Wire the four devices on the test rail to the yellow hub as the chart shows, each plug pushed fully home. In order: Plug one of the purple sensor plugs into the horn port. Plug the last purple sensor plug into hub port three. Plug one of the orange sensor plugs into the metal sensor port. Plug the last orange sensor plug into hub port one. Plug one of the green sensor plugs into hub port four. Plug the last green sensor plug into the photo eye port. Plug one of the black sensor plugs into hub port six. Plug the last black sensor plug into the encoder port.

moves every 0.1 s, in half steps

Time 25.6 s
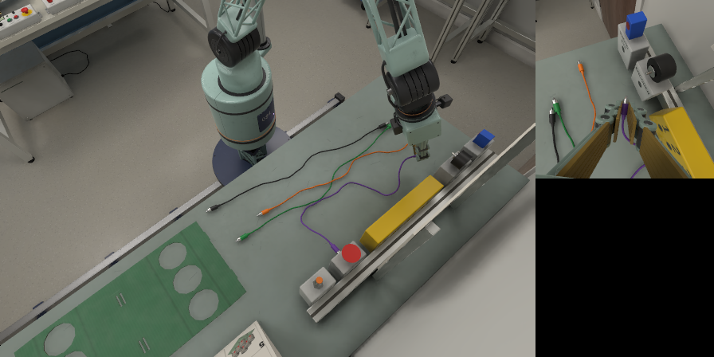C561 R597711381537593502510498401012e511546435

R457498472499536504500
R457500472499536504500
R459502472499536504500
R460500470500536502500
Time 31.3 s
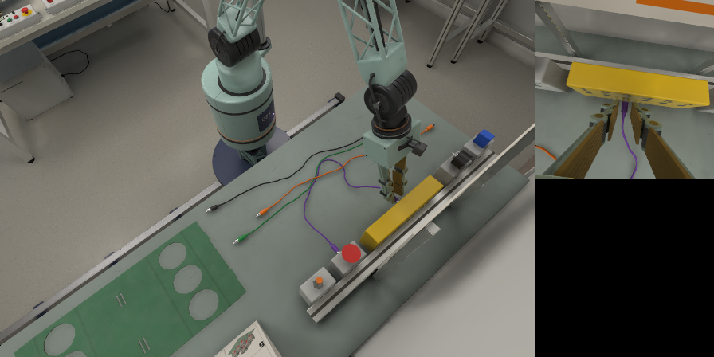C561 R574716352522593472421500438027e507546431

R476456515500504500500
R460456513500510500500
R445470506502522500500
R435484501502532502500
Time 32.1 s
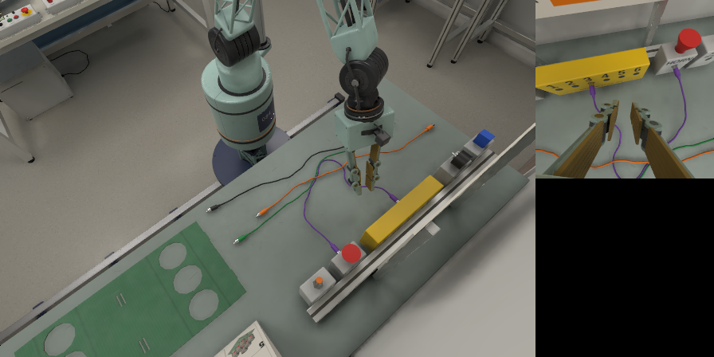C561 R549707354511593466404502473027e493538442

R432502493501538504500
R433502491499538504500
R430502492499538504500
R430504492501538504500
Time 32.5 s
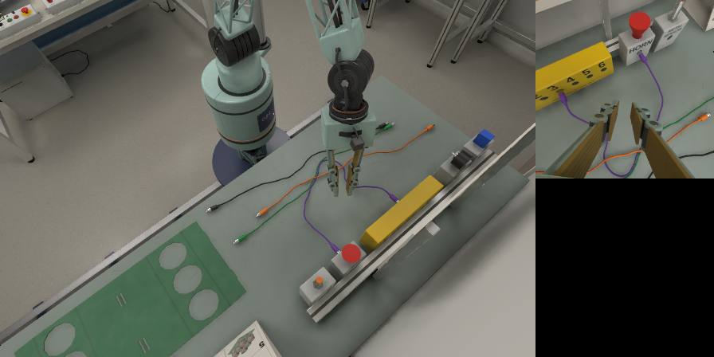C561 R534707352501594465400502501027e490537442

R430504492501538504500
R431504490499538504500
R432506493499538504500
R432508493500538502500
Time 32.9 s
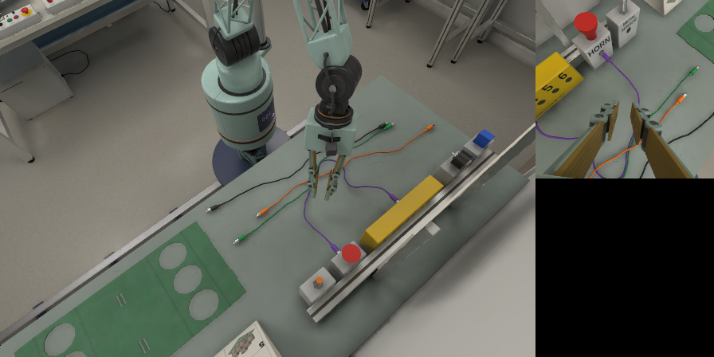C561 R519708351492594467404501528027e487536441

R432508493500538502500
R432508493499538504500
R432510493501538504500
R432512493501536504500
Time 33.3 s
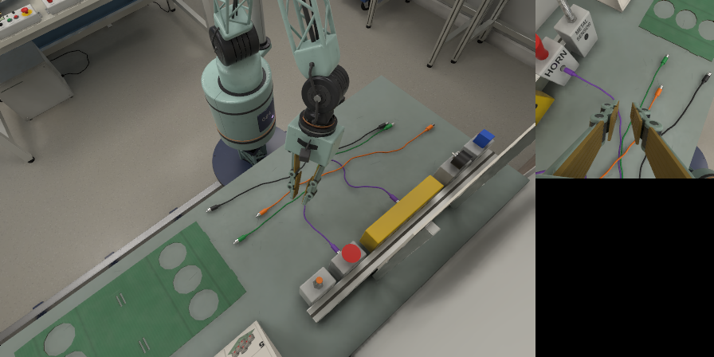C561 R504710350483594471416501554027e484537438

R432512495501536504500
R434514495499538504500
R434516493500538502500
R436520493500536502500
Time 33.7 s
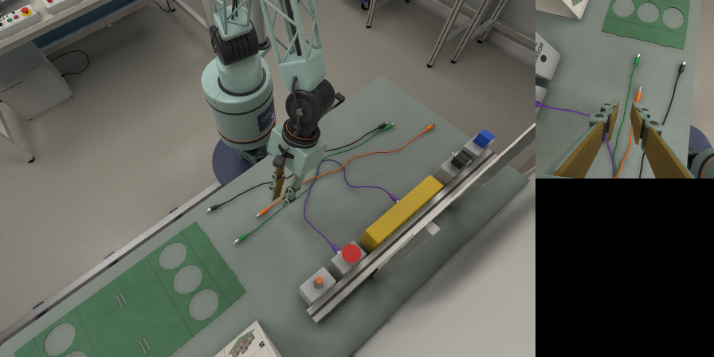C561 R490713348476594478434501575027e482538432

R438520493501536504500
R448516495499534504500
R464514495500528502500
R480508499500518502500
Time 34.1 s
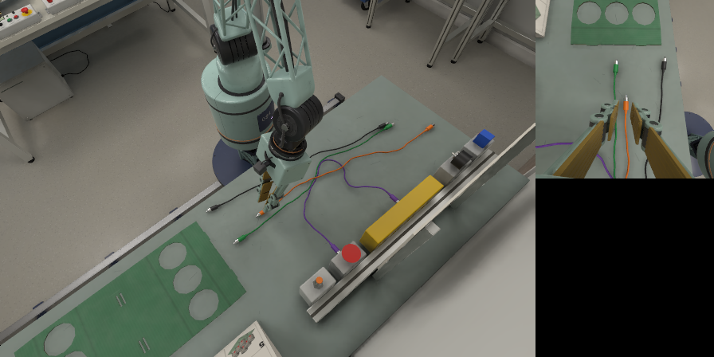C561 R480717347471595484453500588027e480541426

hold
hold
R500500500500500502500
hold
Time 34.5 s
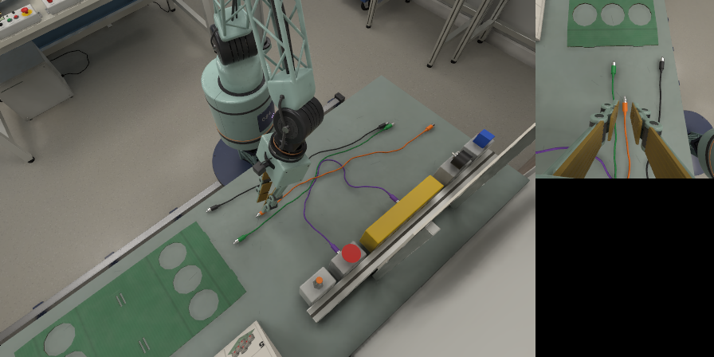C561 R480717347470594485454500589027e480541425

R498508500500496502500
R494520499500488500500
R492532499500484500500
R490542499500482500500
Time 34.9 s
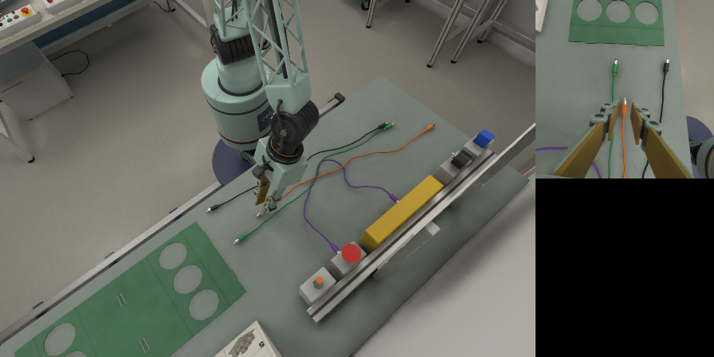C561 R478722347471594482446499584027e480542422

R496544499500486500500
R498538502498492500500
R502528502
R500520500
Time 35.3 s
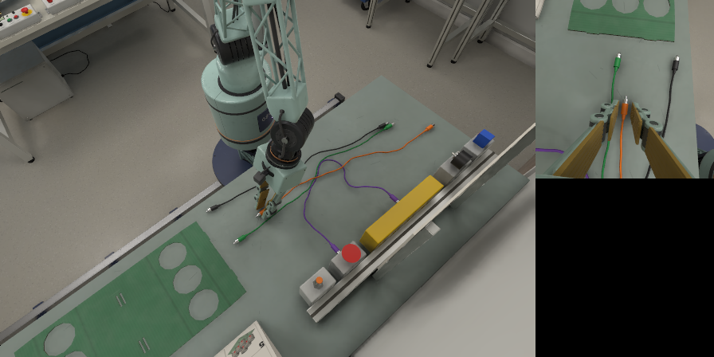C561 R478730347472594480442500581027e482546416

R500510500
hold
hold
R500502500500500500473
hold
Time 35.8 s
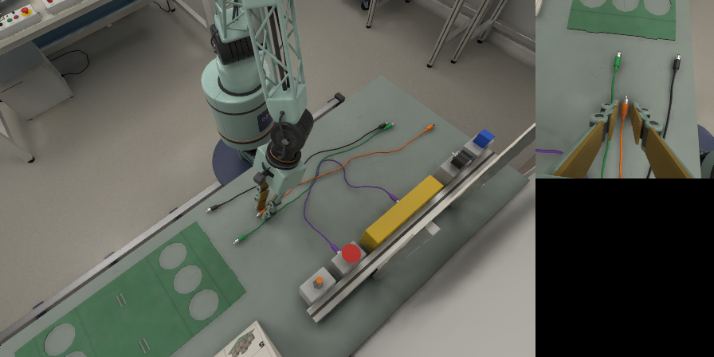C561 R478731347472594480442500581027e482546415

hold
hold
hold
hold
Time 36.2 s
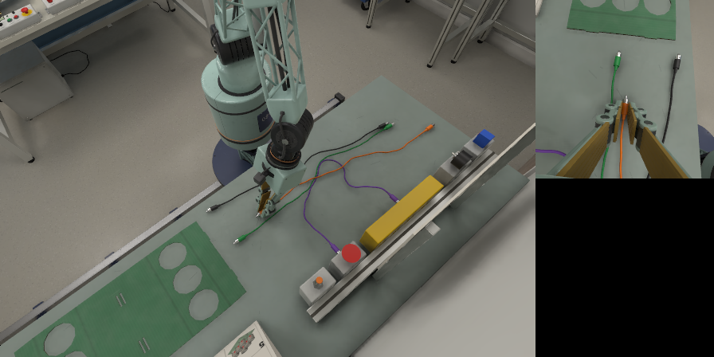C561 R478731348472594480442500581013e483546415

R500492500
R500480500
R500466498500494500500
R503456494502484500500
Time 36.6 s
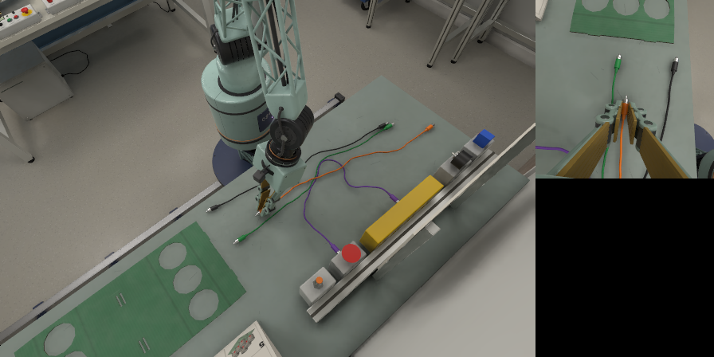C561 R478727347472594479440500580012e481544419

R505454491502474500500
R509458481500468500500
R512464473500464500500
R517470466500464500500
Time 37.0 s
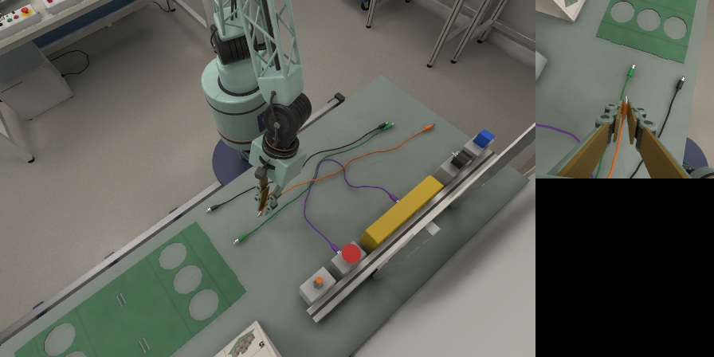C561 R480717344478594475423499564012e477540427

R519476462498464500500
R520482458498462500500
R522484457498462498500
R522490455498462498500
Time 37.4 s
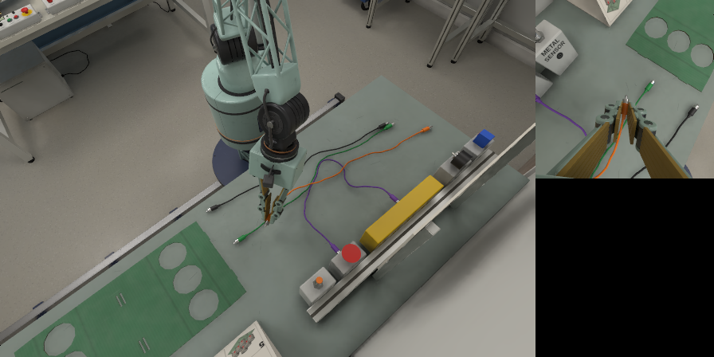C561 R484713335485594470409499540012e475539428

R522492457498462498500
R520496456498462498500
R520496456498464498500
R522500457498464498500
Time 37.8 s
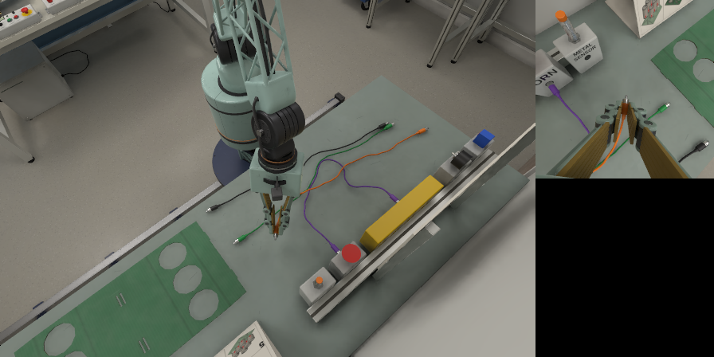C561 R489712325495594467401499513012e473540424

R520500460498466500500
R519502462498468498500
R521504463498468498500
R519506464498468498500
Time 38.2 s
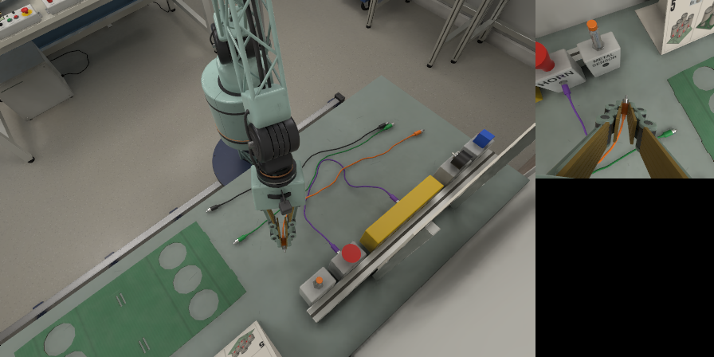C561 R493712317503594467401499488012e472543419

R521506465498468498500
R521506465498466498500
R523510463498464498500
R521514463498464498500
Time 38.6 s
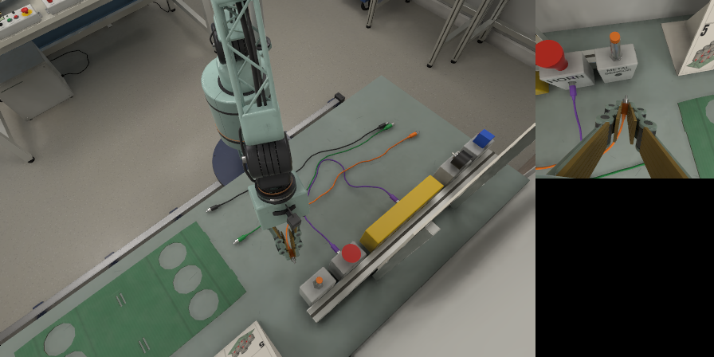C561 R498714309511594469407499464012e472546412

R523518463498464498500
R523520467498466498500
R519516478498472498500
R512510488498480498500
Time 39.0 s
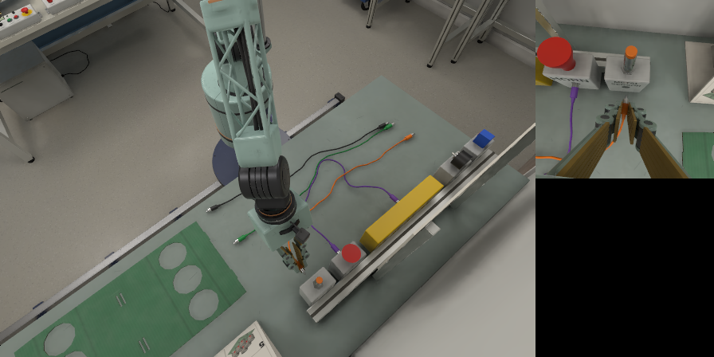C561 R502718302519594473419500442012e471552403

R505504495
hold
hold
hold
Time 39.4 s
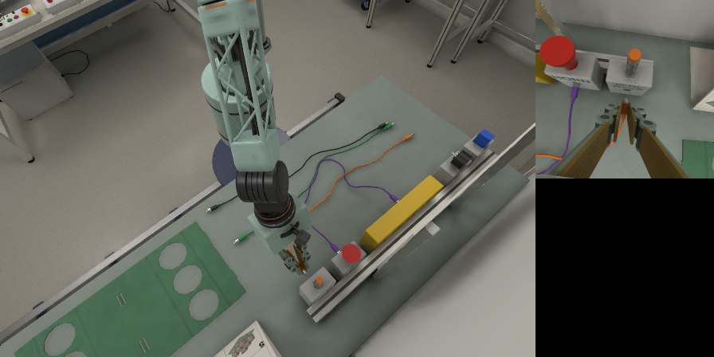C561 R503719301521594473421500439012e471552402

hold
R502500498
R503502496
R505502495
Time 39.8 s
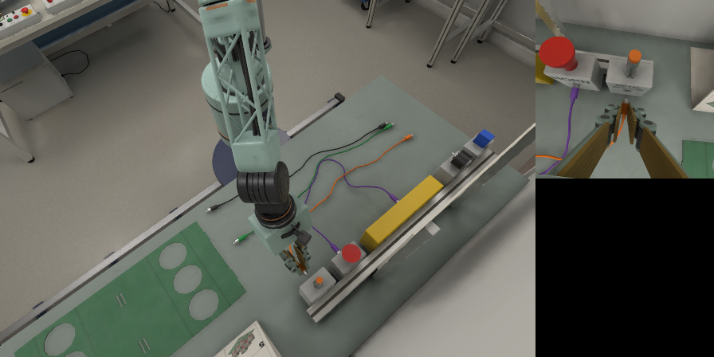C561 R503719300521594473421500439012e471552402

R505500493
R505498493
R505500493498498500500
R507500491
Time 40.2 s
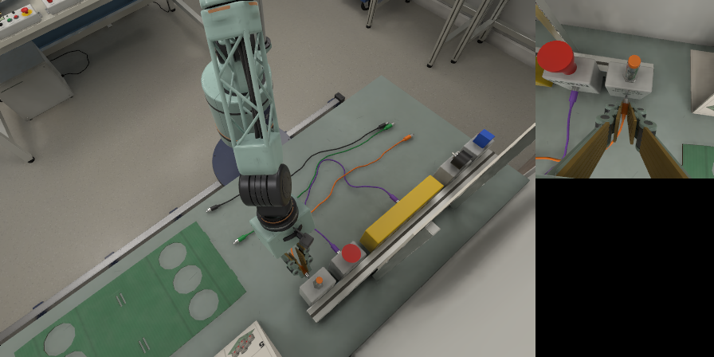C561 R504719299521594473421500438012e472553401

R507500491
R507500491
R508500489
R510500487
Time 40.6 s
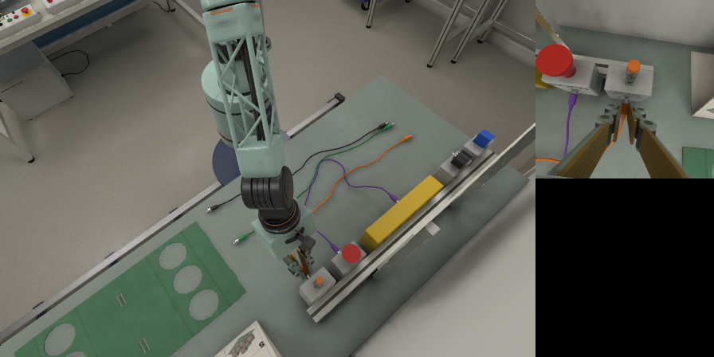C561 R505719298521594474422500438012e472554400

R510500485
R510500485
R507500491
hold
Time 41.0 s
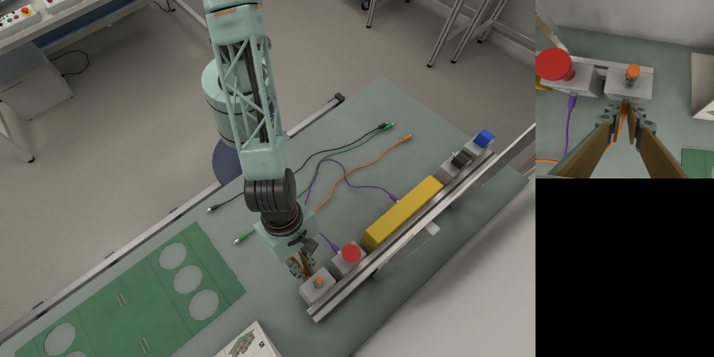C561 R506719297520594473421500438012e473554399

hold
R503500496500502500509
R500500498
R500502502
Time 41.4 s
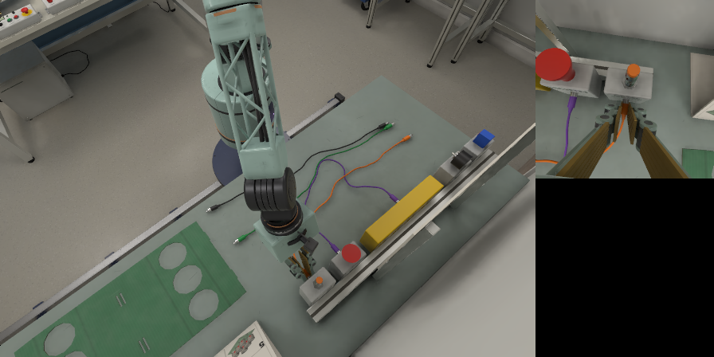C561 R506719297521594472421499439013e473554400

hold
R498500502
hold
hold
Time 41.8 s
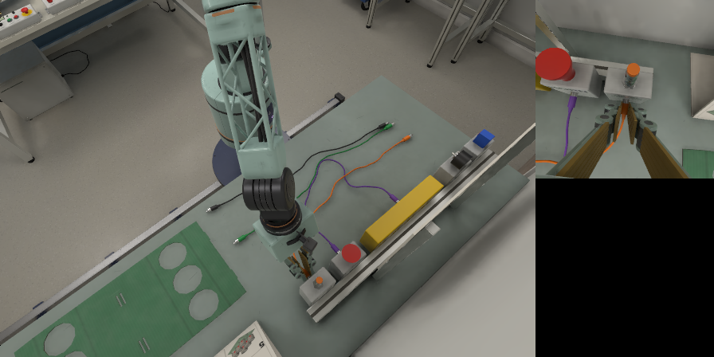C561 R506719297521594473421500439013e473554400

hold
hold
R500500502502500500513
hold
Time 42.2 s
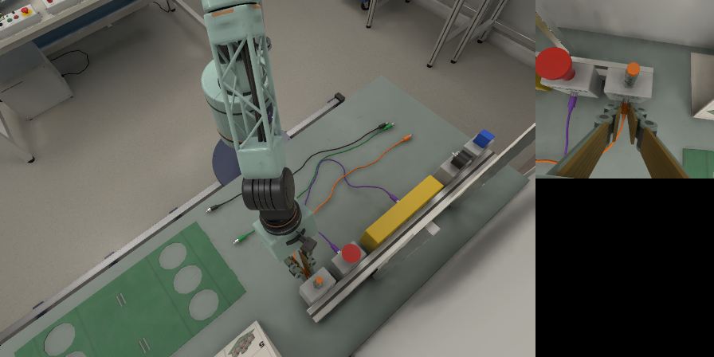C561 R506719297521594473421500439020e472554400

hold
hold
R497492504
R493478507
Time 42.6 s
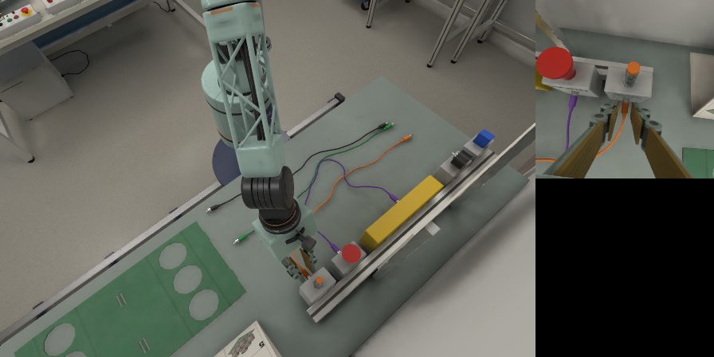C561 R506718298521594473421500439027e472554400

R495464522500498500500
R506454541500496500500
R525456564500490500500
R548470579502482500500
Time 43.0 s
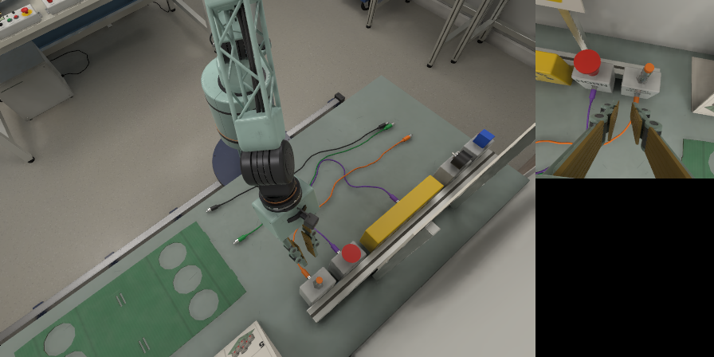C561 R509708308523594473424499434027e471547411

R565486584502474500500
R571494585502470500500
R571496585502470500500
R573498583504468499500
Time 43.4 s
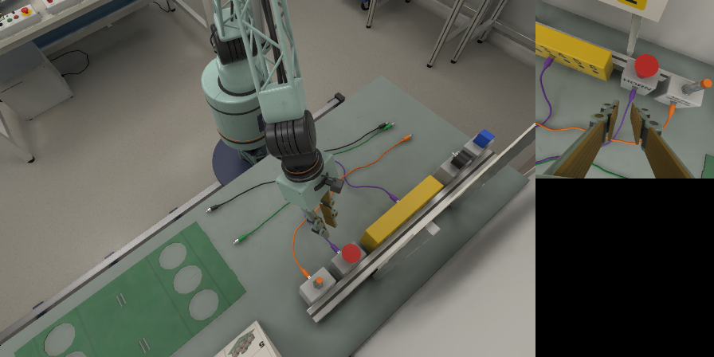C561 R524707326526594477440498420027e476542421

R573500585504468499500
R573502583504468499500
R575502583504468499500
R573502583505468497500
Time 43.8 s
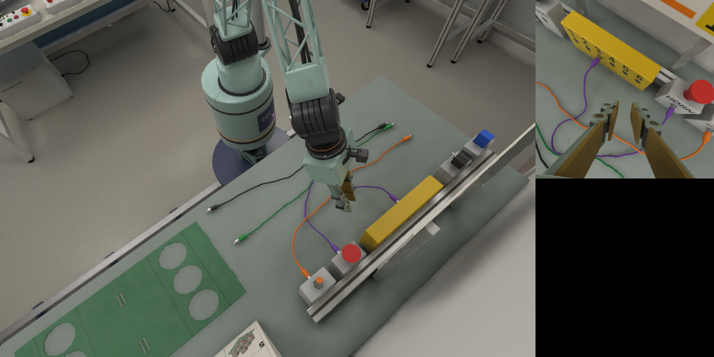C561 R540707344530594484460497409027e482540428

R573504585505468497500
R575504583504470499500
R576504581504470499500
R575506583505468497500
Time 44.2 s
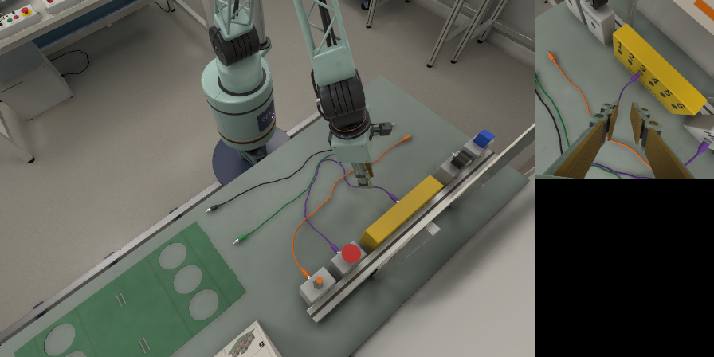C561 R556708362532594492481498402027e488539434

R573506583505468497500
R575506583505468497500
R573508583505468497500
R573510583503468496500
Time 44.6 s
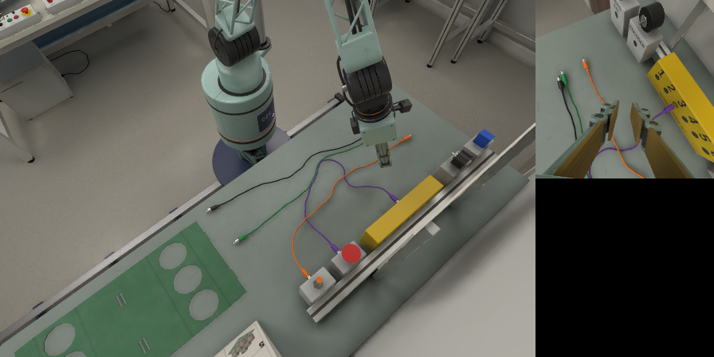C561 R572710380533594500504498400027e495539438

R573512583503468496500
R574512581505470497500
R574516579504470499500
R572518581504468499500
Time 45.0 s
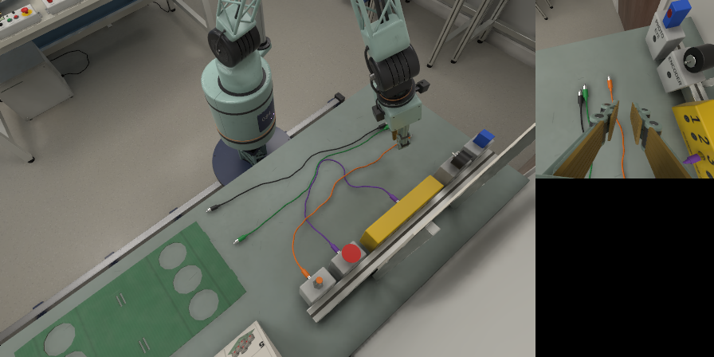C561 R588712397532595507526499404027e505541442

R565520572505468497500
R553520558505470497500
R540516544505472497500
R526512530503476496500
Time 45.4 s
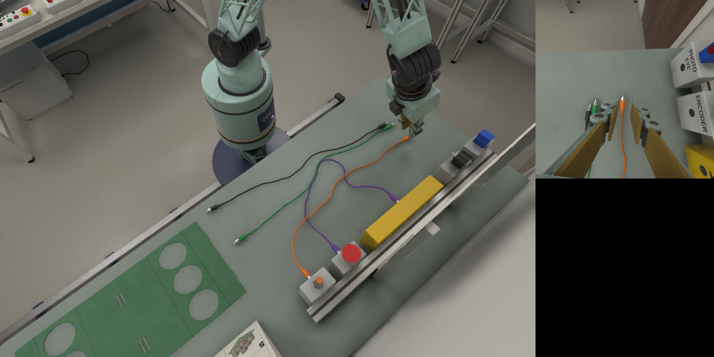C561 R598716409529594515546499411027e515544443

R516508516503484496500
R507504507
hold
hold
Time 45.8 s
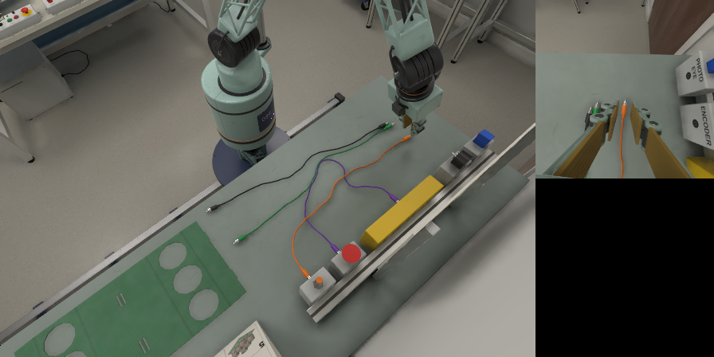C561 R599717410530594517551500414027e516545442

hold
R500514500
R500528500
R502536498
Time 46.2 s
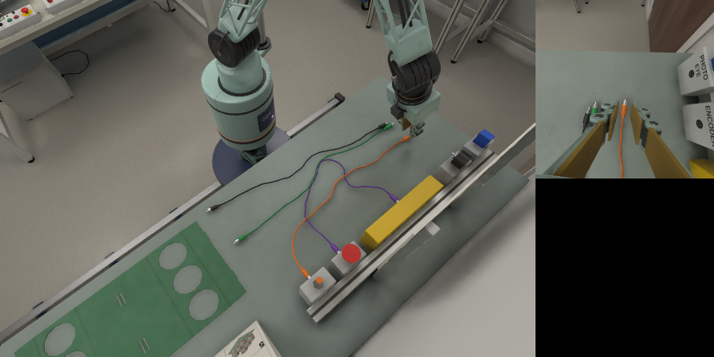C561 R600721410530594517551500414027e518547440

R500536500
R500538500
R498538500
R498530500
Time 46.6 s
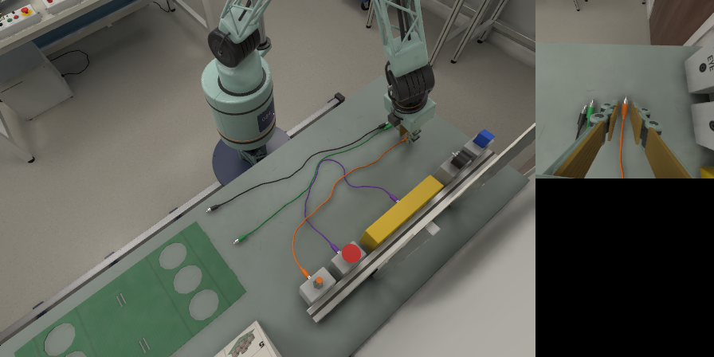C561 R599729410530594518551500414027e523551436

R500520500
hold
hold
hold
R500502500500498500473
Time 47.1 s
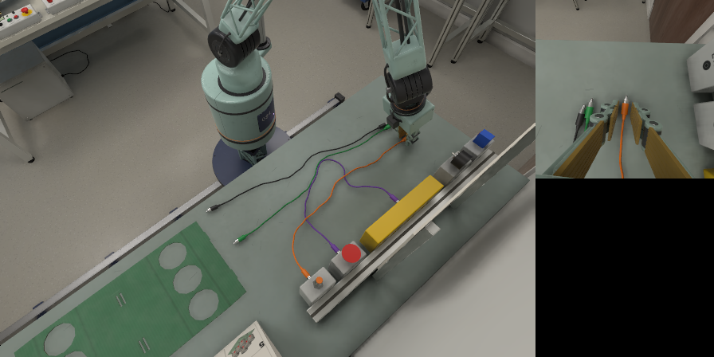C561 R599731410530594517550500414027e524552435

hold
hold
hold
hold
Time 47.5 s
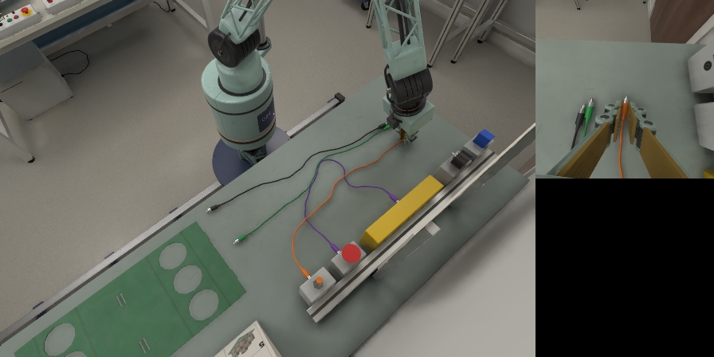C561 R599731410530594518551500414012e525552435

hold
R500492500
R500480500
R500466500500506500500
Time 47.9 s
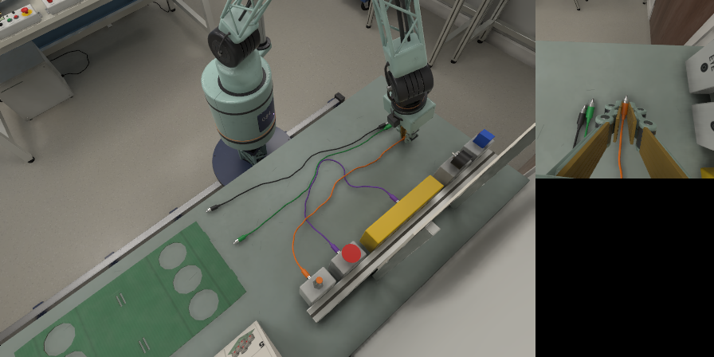C561 R599728410530594517551500414012e523551436

R499458496500516500500
R495456491500526500500
R494460483500532500500
R491464477500536500500
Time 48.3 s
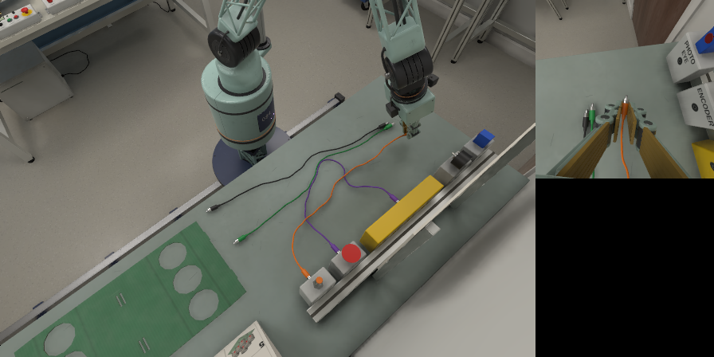C561 R598719407533594511532500405012e516546442

R488470468500536500500
R485476464500536500500
R483482461500536502500
R481486459498536502500
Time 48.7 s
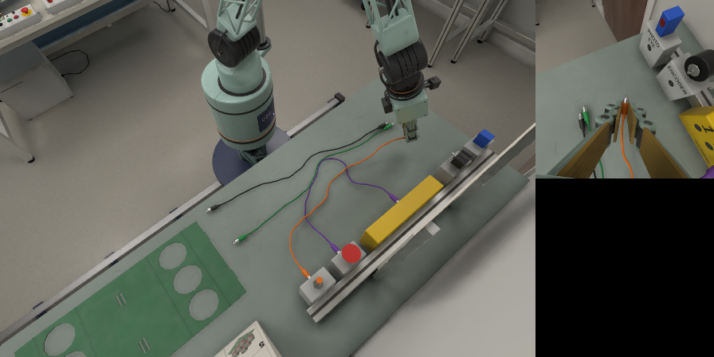C561 R595714399535594502505501400012e510542444

R482492457498538502500
R482496457498538502500
R482498457498536502500
R482500457498536502500
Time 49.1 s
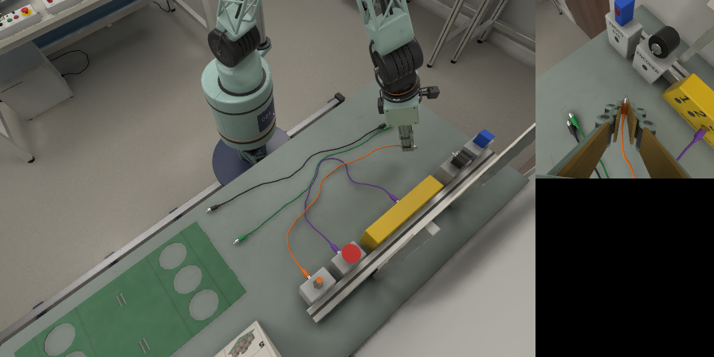C561 R591713390534594493477501403012e507541445

R482502455498538502500
R484504455498538502500
R486504454498536502500
R490508456498536502500
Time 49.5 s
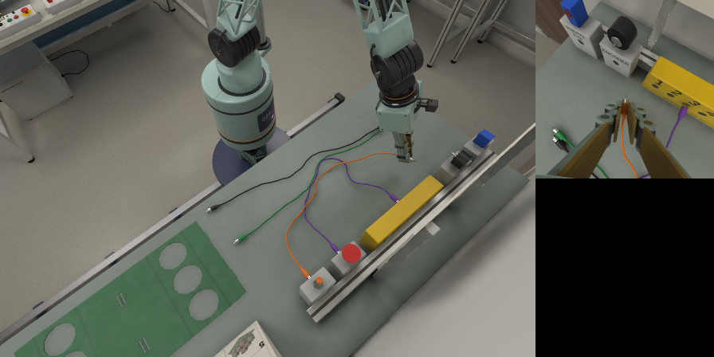C561 R588713380530594484451501413012e507541443

R492510458496534501500
R495514461496532501500
R501514464498530502500
R505516466498530500500
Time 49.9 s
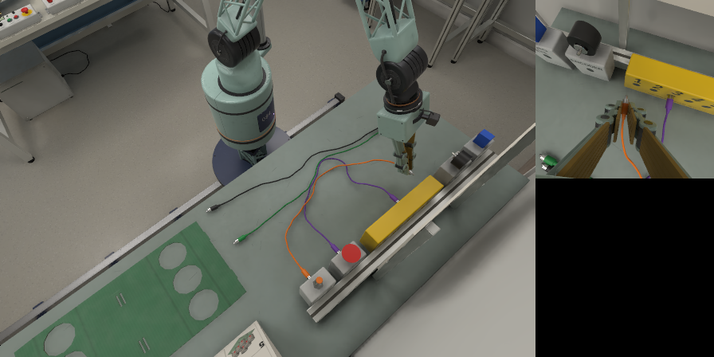C561 R587716372525594477431501427012e511544441

R506516471498528500500
R507514479498524502500
R506510487498516502500
hold
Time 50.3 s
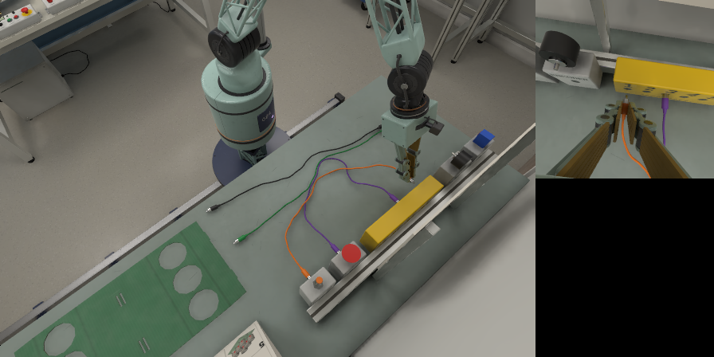C561 R588719368521594473421500438012e515546438

hold
hold
hold
R503500496
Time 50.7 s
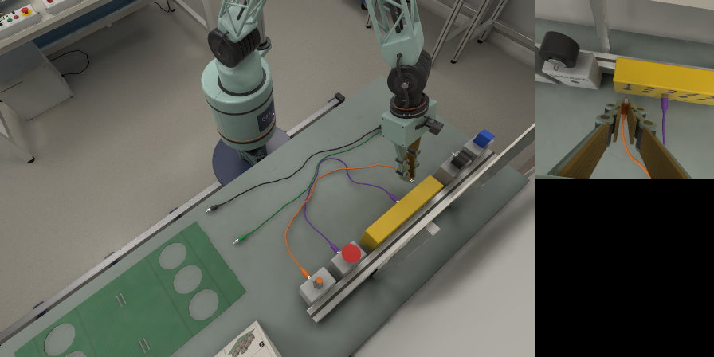C561 R588719368521594473421500438012e515546439

R505500493
R507502493
R507502493
R505500493
